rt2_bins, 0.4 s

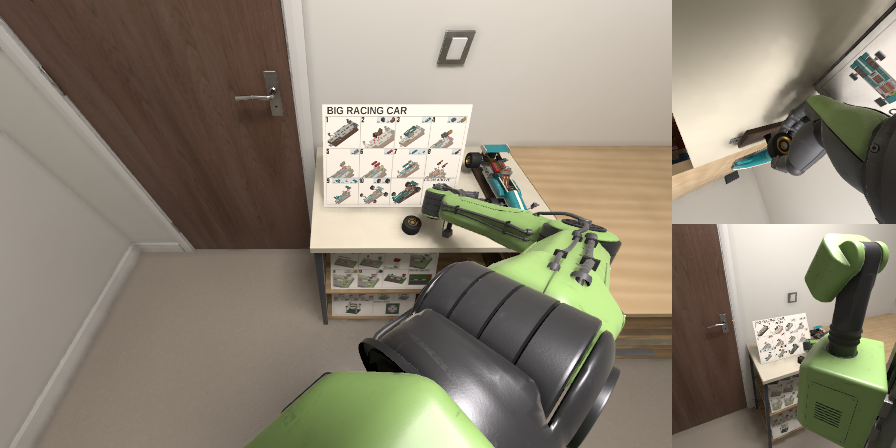R 224 -716 56, -64 -77 1, 58 -49 -65, 35, tips 15 21 124, 23 71 125, 7 72 125, -10 43 56. Base. Head -38 52. Camera 109 -47 607, 49 -38 -79, -61 -79 0

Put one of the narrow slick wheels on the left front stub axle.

0 127 126 127 130 131 123 201 128 128 128 128 128 128 128 128 128 128 128 128 128 128 128 128 128
